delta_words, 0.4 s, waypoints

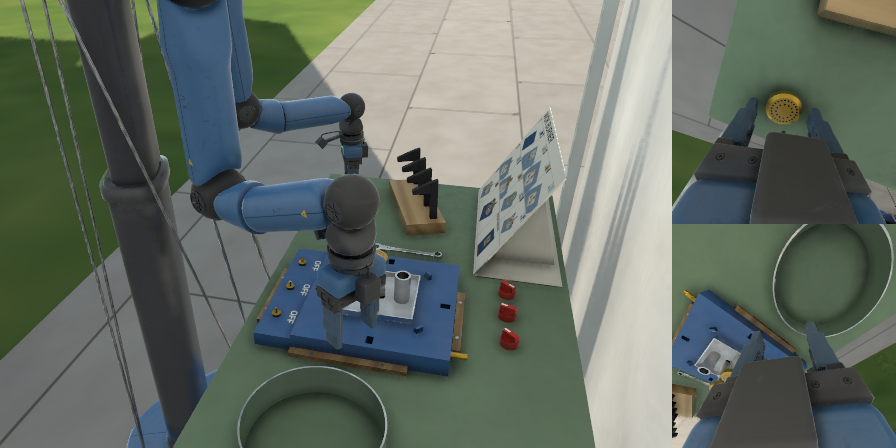R 16 588 657, 0 100 0, -77 0 -64, 61. L 33 738 1453, 0 100 0, 10 0 -99, 72. Base. Camera 768, -1 52 85, 100 1 0

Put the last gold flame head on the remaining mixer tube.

R right 0 ccw 1 L down 13 tipaway 0 B500500500
